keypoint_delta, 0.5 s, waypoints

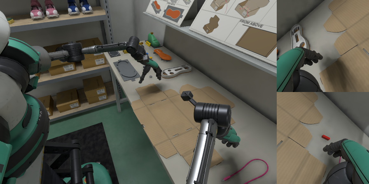R 226 460 264, -10 99 -6, 91 11 41, 96, tips 15 -12 123, 21 106 124, 4 106 125, -13 107 122, -28 104 102. L 48 458 653, -9 99 -6, -91 -11 -41, 96, tips 15 12 123, 21 -106 124, 4 -106 125, -13 -107 122, -28 -104 102. Base. Camera 1371, -2 64 77, 100 4 0

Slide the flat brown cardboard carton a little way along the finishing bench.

R501530498501501501501501501t500500500i500500500m500500500r500500500l500500500 L501533502500501500500500501 B500500500
